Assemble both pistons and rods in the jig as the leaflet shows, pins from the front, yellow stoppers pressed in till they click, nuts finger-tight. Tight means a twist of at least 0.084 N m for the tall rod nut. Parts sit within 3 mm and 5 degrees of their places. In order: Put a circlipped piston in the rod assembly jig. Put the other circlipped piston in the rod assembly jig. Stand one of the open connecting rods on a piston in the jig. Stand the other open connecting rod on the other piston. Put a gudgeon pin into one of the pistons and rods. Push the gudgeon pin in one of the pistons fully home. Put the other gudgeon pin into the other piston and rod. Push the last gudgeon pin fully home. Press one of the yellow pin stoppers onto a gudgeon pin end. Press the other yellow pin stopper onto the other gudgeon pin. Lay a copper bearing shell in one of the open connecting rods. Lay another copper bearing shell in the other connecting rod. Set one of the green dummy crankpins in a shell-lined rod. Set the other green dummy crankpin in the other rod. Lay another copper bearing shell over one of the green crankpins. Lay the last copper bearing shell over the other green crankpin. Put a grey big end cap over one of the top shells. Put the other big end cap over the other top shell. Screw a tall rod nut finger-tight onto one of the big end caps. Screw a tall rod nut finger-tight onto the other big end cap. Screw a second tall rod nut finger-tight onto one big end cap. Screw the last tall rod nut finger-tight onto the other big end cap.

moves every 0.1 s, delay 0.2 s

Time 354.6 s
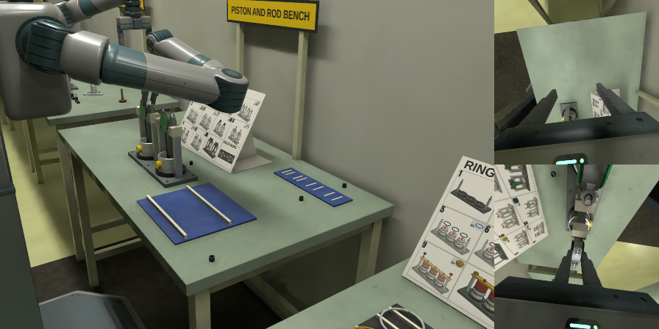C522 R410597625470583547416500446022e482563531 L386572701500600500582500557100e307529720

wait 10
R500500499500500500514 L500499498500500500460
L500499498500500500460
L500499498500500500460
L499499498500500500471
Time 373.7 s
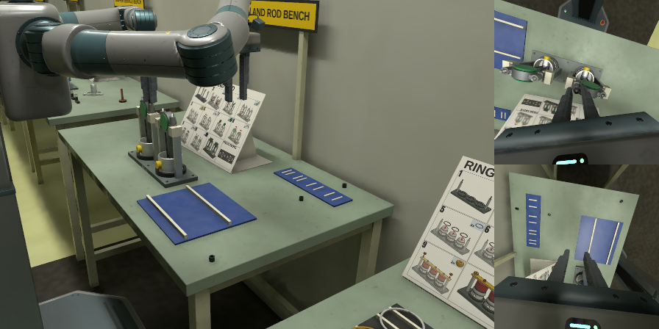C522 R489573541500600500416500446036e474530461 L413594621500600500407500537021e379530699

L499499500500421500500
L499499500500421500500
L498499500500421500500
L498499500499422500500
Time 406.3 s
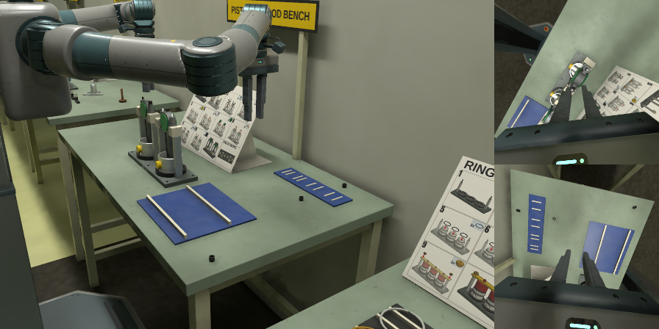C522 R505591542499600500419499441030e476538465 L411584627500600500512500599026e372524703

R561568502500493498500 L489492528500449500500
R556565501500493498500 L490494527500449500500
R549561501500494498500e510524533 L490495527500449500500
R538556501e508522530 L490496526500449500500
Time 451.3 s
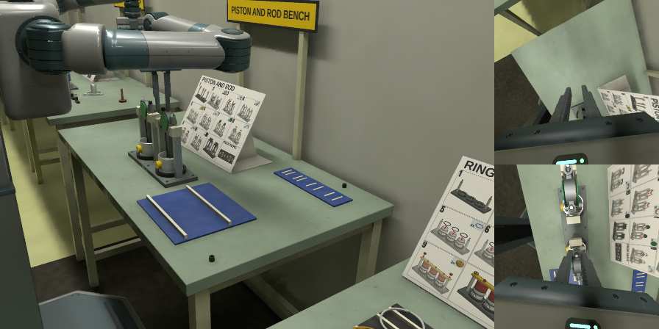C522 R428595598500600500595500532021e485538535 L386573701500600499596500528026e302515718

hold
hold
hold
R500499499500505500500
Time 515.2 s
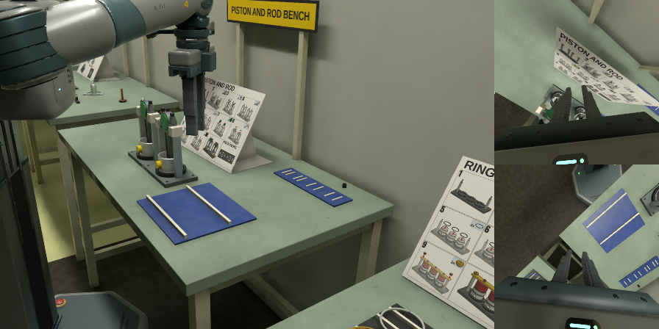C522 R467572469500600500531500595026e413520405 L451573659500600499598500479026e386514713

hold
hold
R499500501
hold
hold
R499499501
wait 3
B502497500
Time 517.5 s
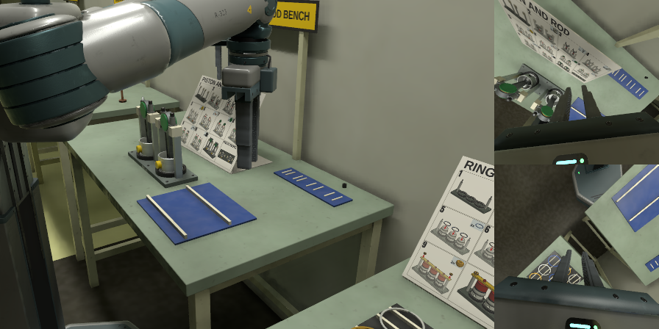C522 R496573422500600500531500595026e442520358 L480572612500600500598500479026e414514667

B509482500
hold
hold
hold
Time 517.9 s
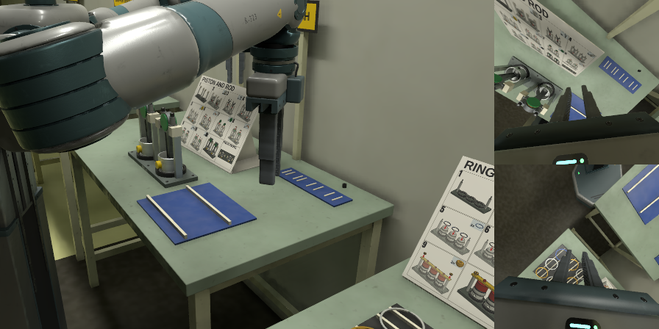C522 R504573409500600501531499595026e449520346 L488572599500600500598500479026e422514654

hold
hold
hold
hold
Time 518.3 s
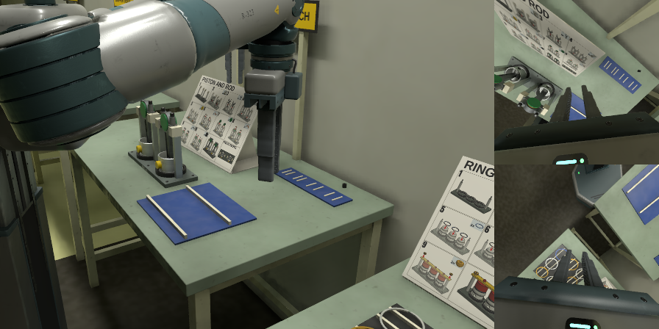C522 R503572411500600500531500595026e449520346 L487573601500600499598500479026e422514654

hold
hold
L506504497500501499504
L516509493501503499500
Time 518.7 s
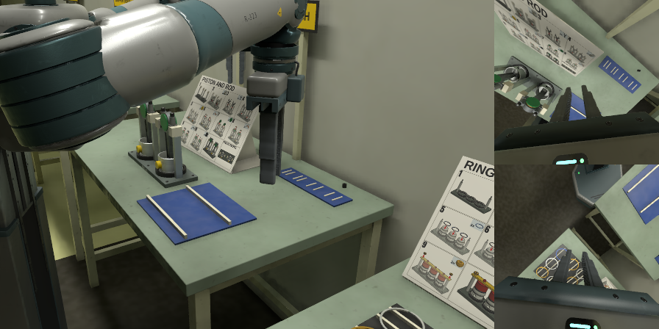C522 R503573410500600500531500595026e449520346 L488573600500600499598500479026e422514654

L528516487501506498500
L539522483502508497500
L550529478503512495500
L559534475504515493500e550504472
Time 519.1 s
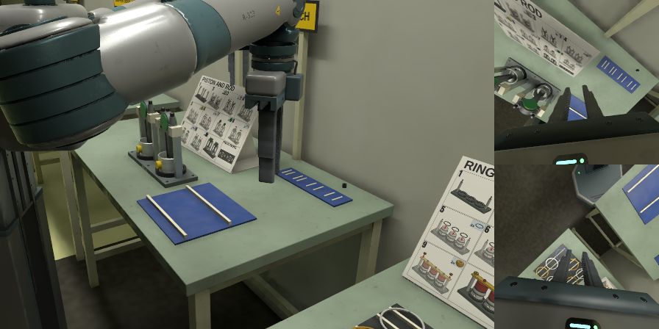C522 R503572410500600500531500595026e449520346 L493576598501600500597499475030e429514652

L566538473506519491500e554507467
L571541471507522490500e555508463
L573542470508524490500
L574542470509525490500
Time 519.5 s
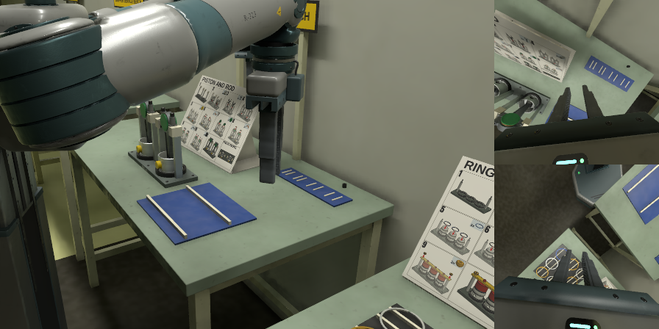C522 R503572410500600500531500595026e449520346 L509584592506600503593496463030e440515646

L574541470510526490500
L574541470511526490500
L574541470511525490500e549521447
L574541470511524491500
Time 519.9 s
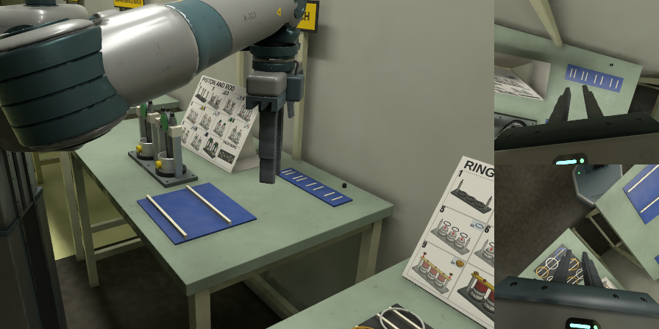C522 R503572410500600500531500595026e449520346 L531597584516598509580492440030e457519633

L572540471511522491500
L568539472510519492500
L559539476509516493500
L550538480507513495500
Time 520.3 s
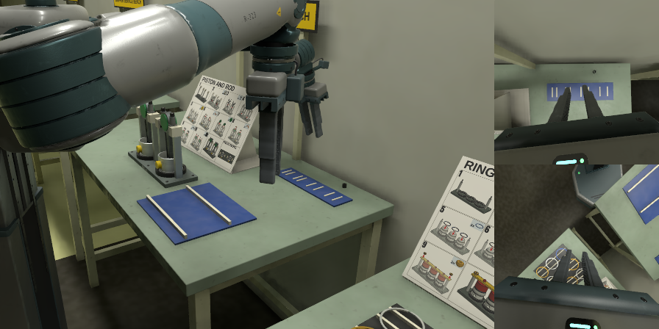C522 R503572410500600500531500595026e449520346 L557612574528595515560495420030e474528613

L537537485505509496500e521527457
L526535490504506497500e515525465
L515531494
L508525497
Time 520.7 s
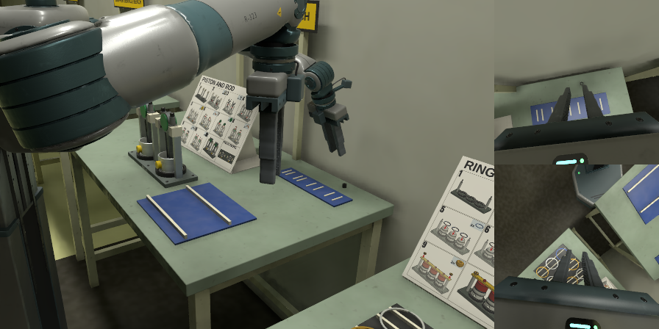C522 R503572410500600500531500595026e449520346 L572624568534592518548499413030e482537600

L503516500
hold
hold
hold
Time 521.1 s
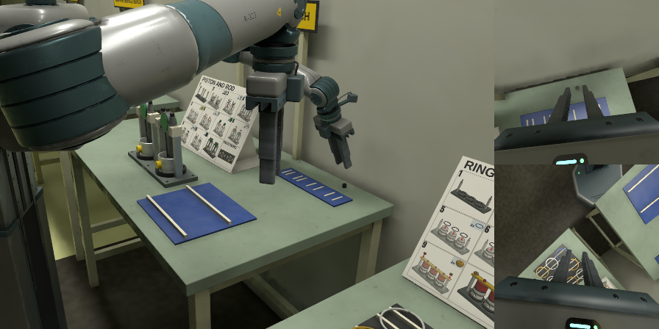C522 R503573410500600500531500595026e449520346 L575632566536591519547500412030e483541597

hold
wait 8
L500506502
L501515503
L502526504
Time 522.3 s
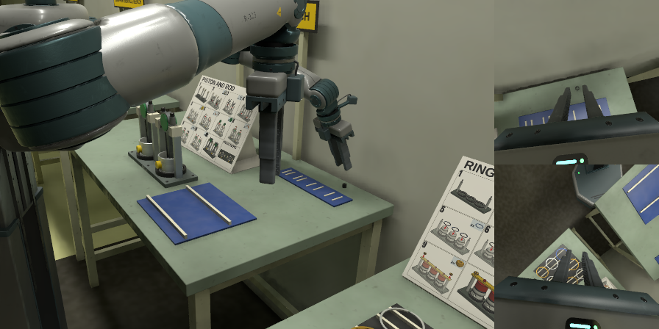C522 R503573410500600500531500595026e449520346 L576632566536591519547500412030e483541597

L503534504500499500500
L503535504
L503534503
L502527502
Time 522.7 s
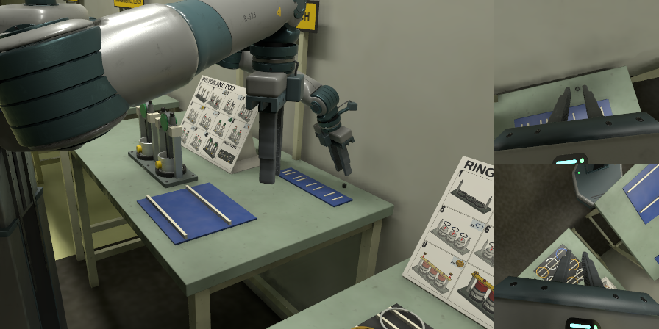C522 R503573410500600500531500595026e449520346 L577640567536591519547500412030e483548594

L501521502
L500512502
hold
hold
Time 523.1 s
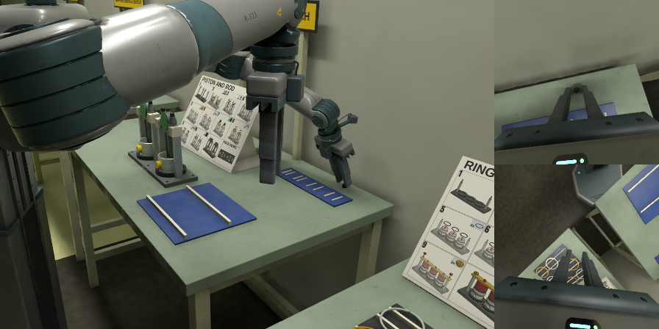C522 R503573410500600500531500595026e449520346 L578648568535591520548500412030e483553591

hold
hold
L498499501500500499470
hold
hold
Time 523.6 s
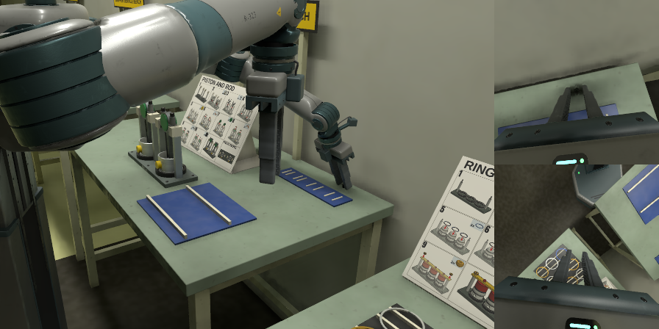C522 R503573410500600500531500595026e449520346 L578650568536591520548500412030e483554591

hold
hold
hold
L499489501
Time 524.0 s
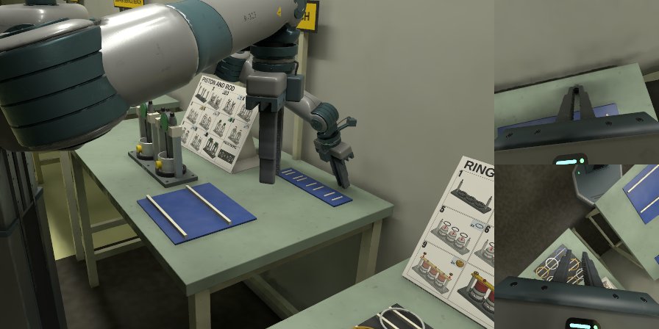C522 R503573410500600500531500595026e449520346 L578650568536591520547500412012e483554591

L497479501
L491465504499501501500
L482455508499503501500
L466450514499506502500e485463546
L451449520500510503500e476460559
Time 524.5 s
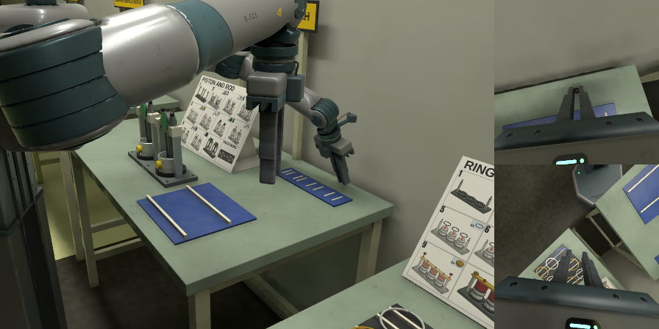C522 R503573410500600500531500595026e449520346 L577645568536591520547500412012e483551594

L437453526500513504500e467461567
L428457528500515505500e459465570
Re502498501 L423459530499517505500e452468569
L421461530499519505500e446472567
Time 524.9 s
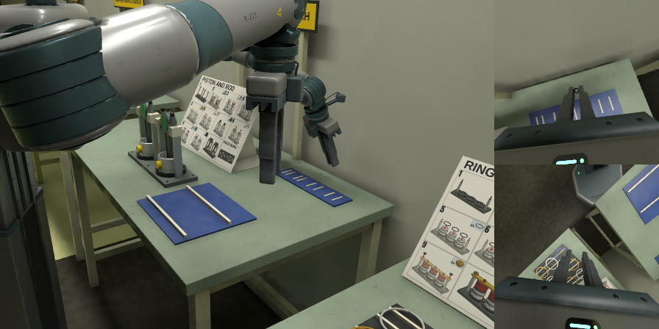C522 R503573410500600500531500595026e449521346 L563629574537592516538501407012e473536616

L421462531499520505500e441476564
L420462531500521505500e437477559
L421462530500523505500e432480556
L421463530499524504500e426485553
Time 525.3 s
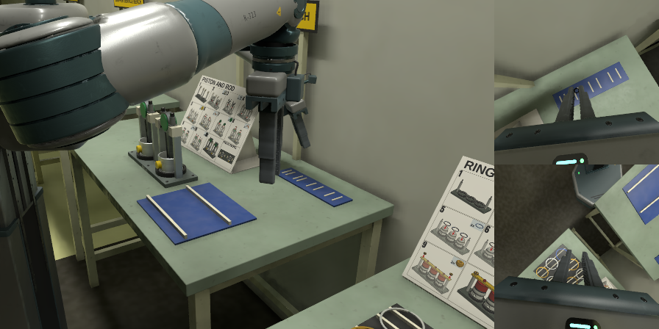C522 R503572410500600500531500595026e449520346 L543618581535593509522501402012e460530632

L420463529499525504500e422490549
L420464529499525503500e416496546
L419466530499525503500e414503540
L419469530499526502500e409508535
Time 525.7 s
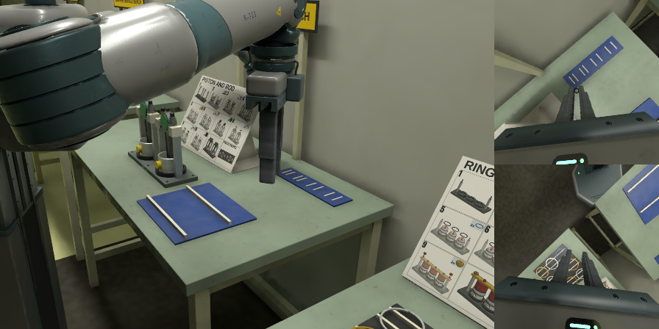C522 R503572410500600500531500595026e449520346 L519606590533594500498501400012e437524649

L418471530498526501500
L417474530498526501500
L416477530498526500500
L415479531498525500500
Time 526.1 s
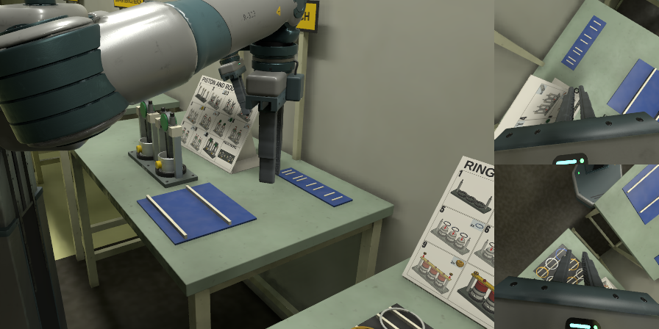C522 R503572410500600500531500595026e449520346 L495596599531595491472500404012e409526660

L415482531498525499500
L415484532498524498500e401543490
L414486532498523498500e405546482
L414487532498522498500e412547475
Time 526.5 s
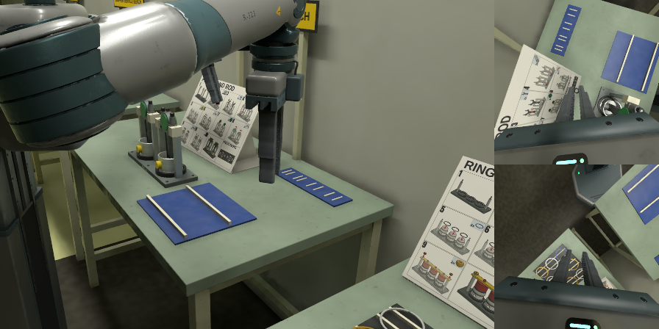C522 R503572410500600500531500595026e449520346 L467589609528594480445499416012e370538662

L414488531498521498500e418545469
L415489531498519498500e424542465
L416489531498517498500e429528463
L420490530498515498500e429508462
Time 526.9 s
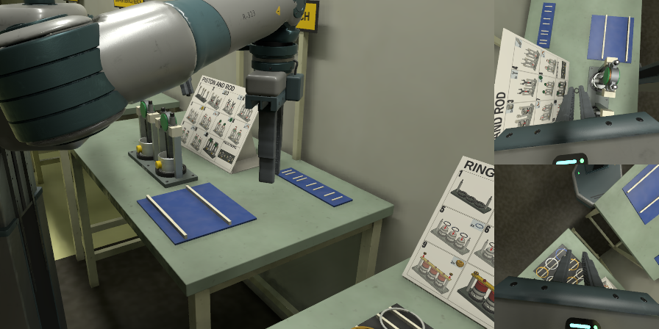C522 R503572410500600500531500595026e449520346 L444586618526593473430499429012e349550656

L426492528498513499500e430485463
L434494526499510499500e439475465
L445500524e448473468
L457507521e461476473
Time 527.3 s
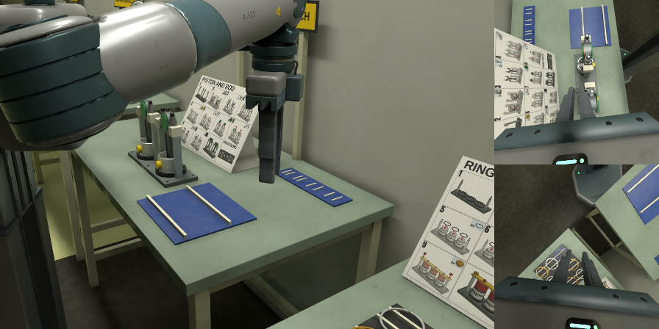C522 R503572410500600500531500595026e449520346 L420583627524591467419500441012e326556644

L473513516e474485481
L486516511e486492489
L495513507
hold
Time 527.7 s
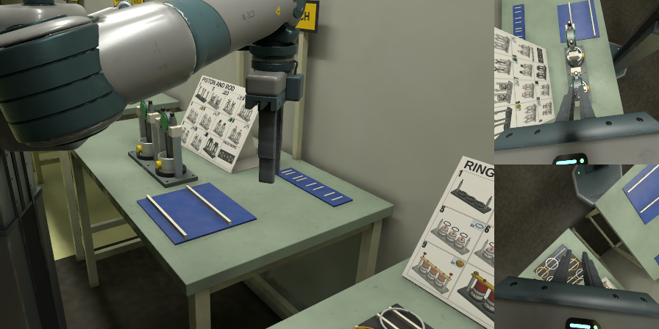C522 R503572410500600500531500595026e450520346 L405585633522591465416500446012e312548634

hold
hold
hold
hold
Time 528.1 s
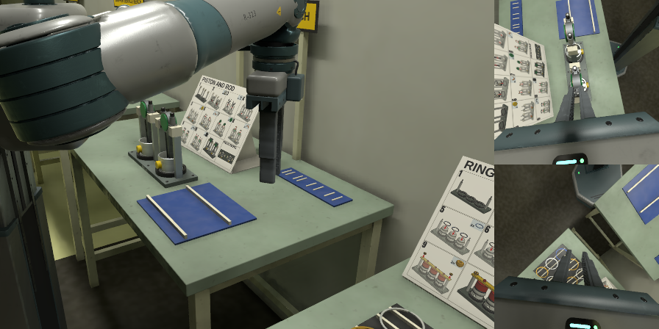C522 R503572410500600500531500595026e450520346 L404587635522591466416500446012e311548634

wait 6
L499499499
L500500498
hold
hold
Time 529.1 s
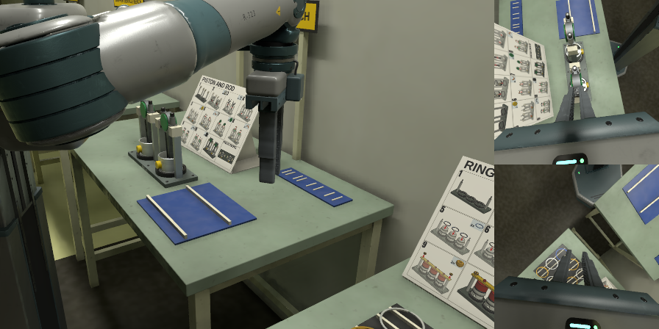C522 R503572410500600500531500595026e449520346 L404587635522591466416500446012e311548634

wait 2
L498500500
L497501501
L497503502
L497504503
L497505503
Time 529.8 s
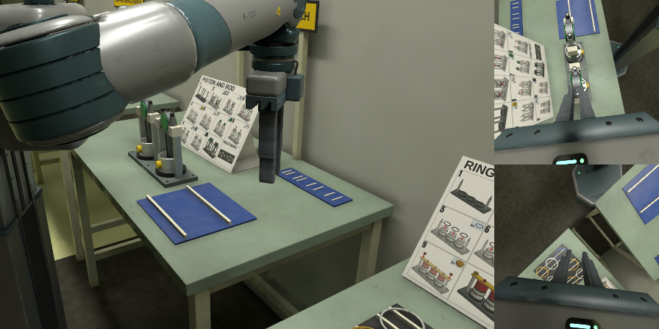C522 R503572410500600500531500595026e450520346 L404588635522591466416500446012e311548633

L496505503
L497505502500501500500
L497505501
L498506500
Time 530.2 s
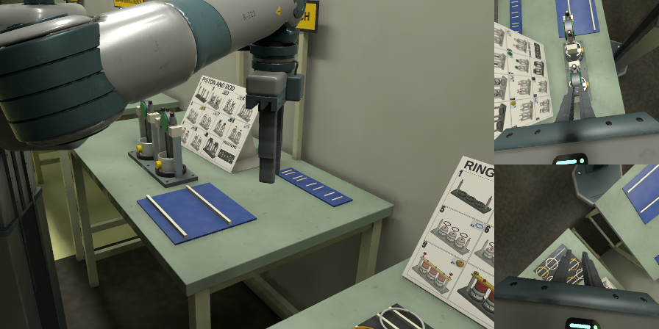C522 R503572410500600500531500595026e450520346 L404590636522591466416500446012e310548633

L499506500500500500500
L499507500
L499506500
L499505500
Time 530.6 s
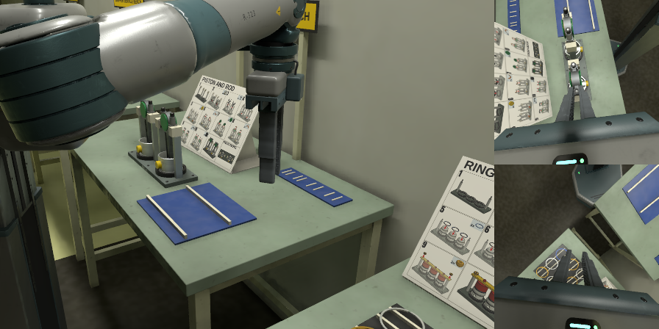C522 R503572410500600500531500595026e449520346 L403591636522591465415500447012e310549633

hold
hold
L499500500
hold
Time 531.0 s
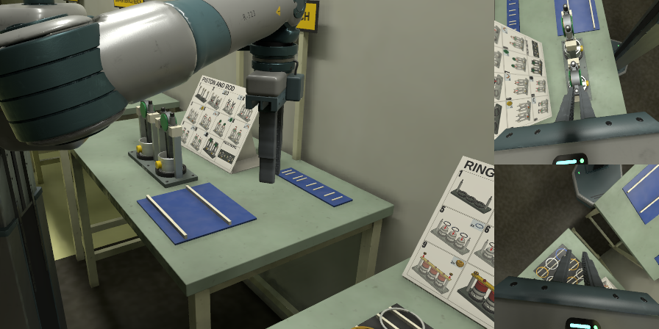C522 R503572410500600500531500595026e449520346 L403593636522591465416500446012e310549632

hold
hold
hold
hold
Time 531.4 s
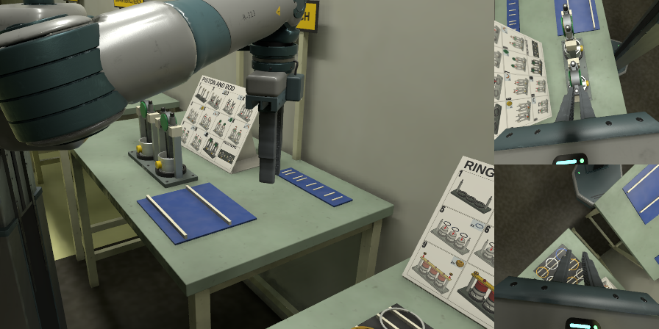C522 R503572410500600500531500595026e450520346 L403593636522591465416500446012e310549632

hold
hold
L499500500500500500514
L499500500500500500510
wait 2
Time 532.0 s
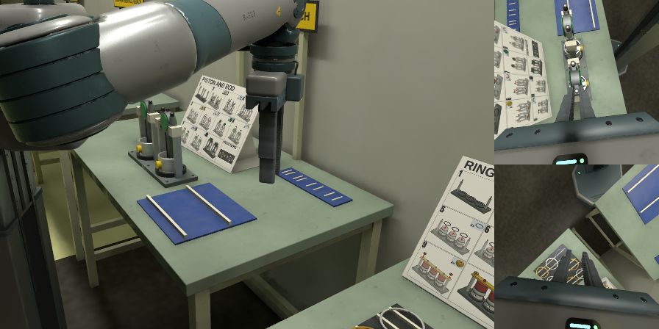C522 R503572410500600500531500595026e450520346 L403593636522591465416500446026e310549632

L499499499500496502500
L499499499499480509500e500490502
L498499499499463517500
L498499499499449522500e501472505
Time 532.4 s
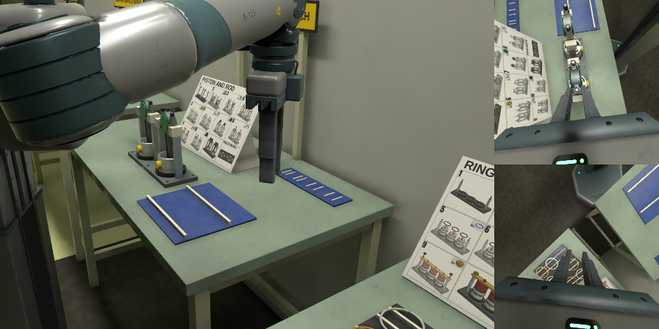C522 R503572410500600500531500595026e450520346 L403593636522591466417499445022e310548633

L498499499500442524500
L499499499501438523500e504469507
L499499499502436521500
L500499499503435519500e508473508
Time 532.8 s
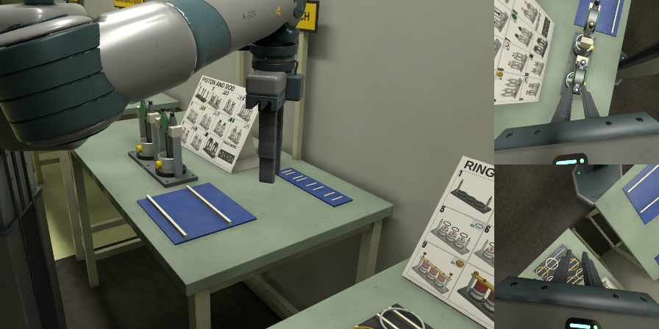C522 R503572410500600500531500595026e450520346 L403593636516595474456484412022e311539634

L499499499504435517500
L499500499505435515500e512475509
L499500500506435514500
L500500500507434512500e516478512
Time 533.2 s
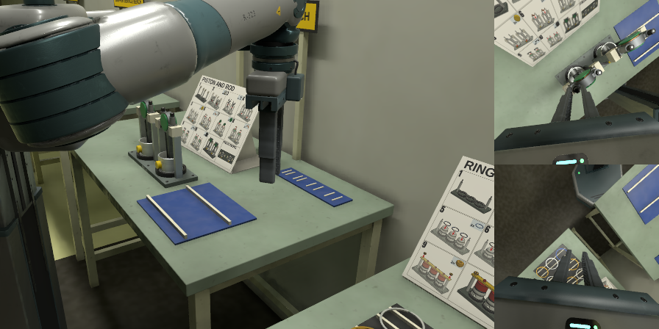C522 R503572410500600500531500595026e450520346 L403593636510598485516483403022e312532636

L500499500508434510500e518482513
L500499500506434507500
L499499500503434504500e508490505
L499499500501433501500
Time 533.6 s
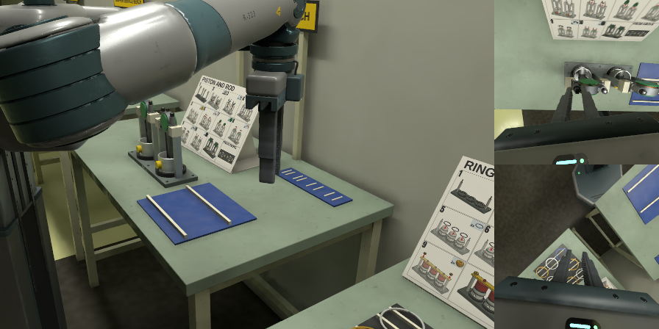C522 R503572410500600500531500595026e450520346 L403593636502600496576496435022e317525639

L498499499500433500500e500494499
L498499499500434500500
L499500499500438500500e500495500
L500500500500455500500
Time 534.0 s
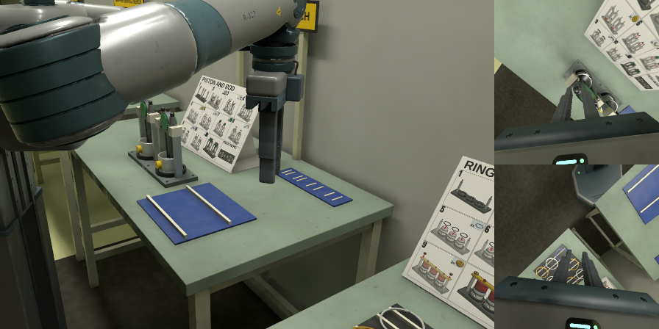C522 R503572410500600500531500595026e449520346 L403593636500600500600500500022e319522640

hold
hold
hold
hold
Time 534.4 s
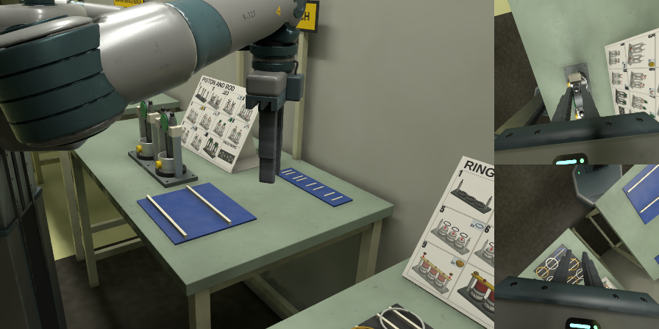C522 R503572410500600500531500595026e449520346 L404593636500600500586500551022e319520640

hold
L499499500500500500478
hold
hold
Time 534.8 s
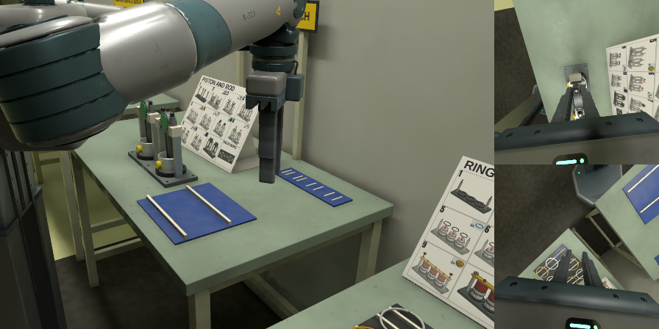C522 R503572410500600500531500595026e449520346 L404593636500600500584500554022e319520640

hold
L498499499500505500500
L498499499500525499500e499504499
L498500499500547499500
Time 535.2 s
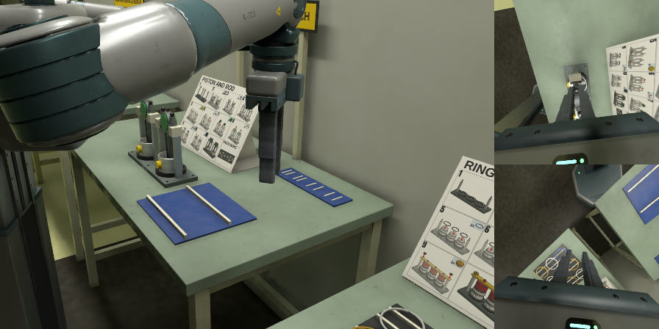C522 R503572410500600500531500595026e449520346 L404593636500600500585500553012e319520640

L499500500500564500500e500508502
L499500500500572500500
L499500500500576500500e500508502
L499500500500577500500e500510502
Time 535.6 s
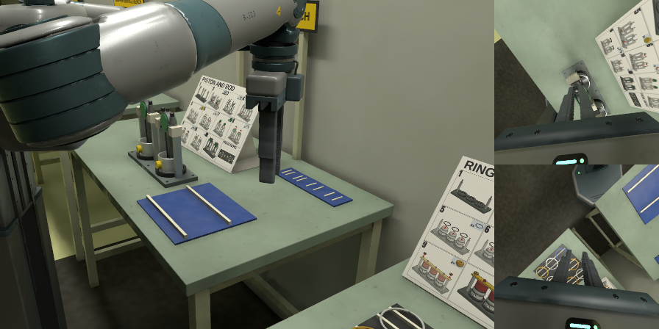C522 R503572410500600500531500595026e449520346 L403593636500600500600500501012e319522640

L499500499500577499500
L499500499500577499500e501510501
L499500499500578499500
L499500499500578499500e502509501
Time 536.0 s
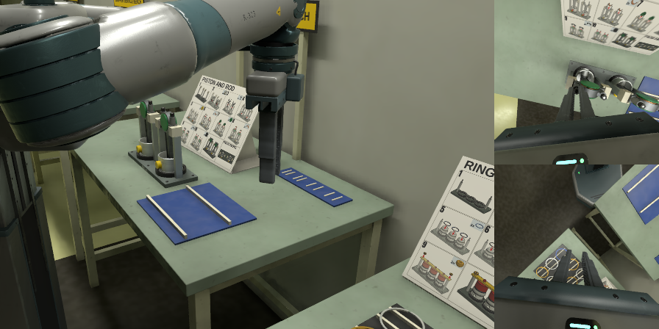C522 R503572410500600500531500595026e449520346 L403594636500600500576500435012e319524641

L499500500500578500500
L499500500500577500500e502508502
L499500500500577500500
L499500499500577499500e499507500
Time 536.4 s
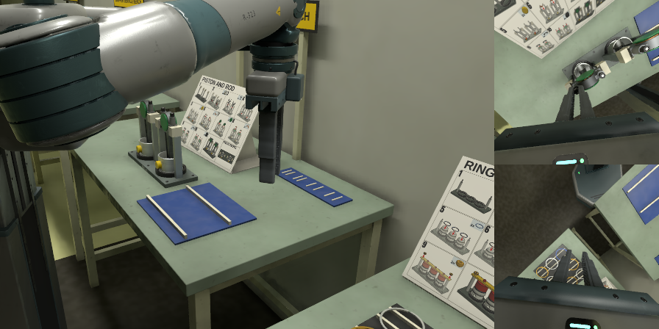C522 R503572410500600500531500595026e449520346 L403594636500600500495500400012e319526641

L499500500500578499500e499507500
L499500500500578499500e499508500
L499500500500578499500e499509500
L499500500500578499500
